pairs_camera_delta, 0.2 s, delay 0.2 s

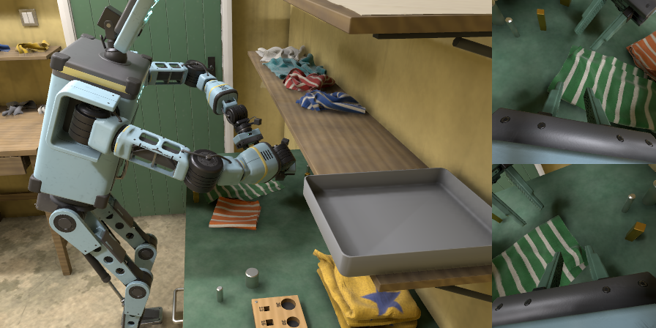R 120 41 1502, 0 30 95, 100 0 0, 39. L 49 -15 1589, 42 90 -12, -78 28 -56, 36. Base. Camera 1600, 0 -88 -47

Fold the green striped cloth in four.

R: position x=+2 y=+3 z=+17 rotation rx=+1.0 ry=-5.7 rz=-3.4 | L: position x=+32 y=+16 z=+14 rotation rx=-2.1 ry=+9.0 rz=+2.5 | base forward=+0 left=+0 turn_left=+0.0
